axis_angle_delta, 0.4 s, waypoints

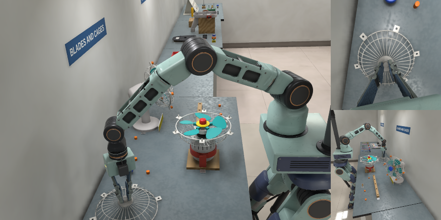R 605 157 67, 1 0 -100, -87 -49 -1, 18. Base. Camera 324 1017 863, 11 -88 -46, -99 -10 -6

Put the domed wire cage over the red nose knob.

position: -4.0 -4.4 12.8; rotation: 0.18 -0.98 0.03 0.1; gripper: 0.0
